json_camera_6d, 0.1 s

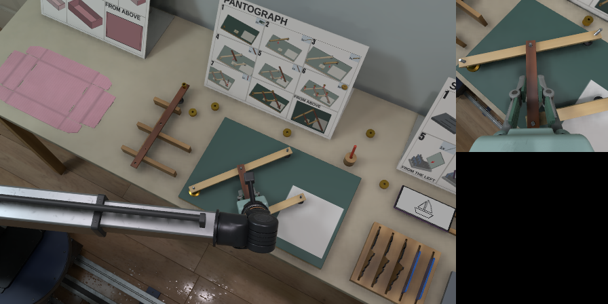R 52 114 1243, -10 -28 95, 98 -21 4, 19. Base. Camera 1239, -5 -40 -92
{"arm": {"position": [0.052, 0.114, 1.243], "rotation": [-0.188, -0.937, -0.295, 0.977, -0.208, 0.037], "gripper": 0.019}, "base": [0.000, 0.000, 0.000]}

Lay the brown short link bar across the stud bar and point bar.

{"arm": {"position": [0.053, 0.116, 1.246], "rotation": [-0.188, -0.937, -0.295, 0.978, -0.207, 0.036], "gripper": 0.000}, "base": [0.000, 0.000, 0.000]}
